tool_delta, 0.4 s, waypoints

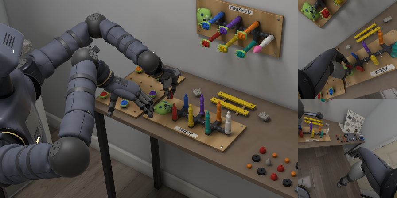R -116 881 1168, 0 100 0, 100 0 5, 96, tips 15 -12 123, 21 106 124, 4 106 125, -13 107 122, -28 104 102. L 8 1072 1516, -1 100 0, -56 0 -83, 3, tips 15 -34 124, 16 -60 125, 7 -45 63, -10 -42 56, -22 -42 51. Base. Camera 1205, -4 58 81, 100 7 0

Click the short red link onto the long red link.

R500500500 L516502512501501501497t501486496i502513495m500500500r499501501l500500500 B500500500
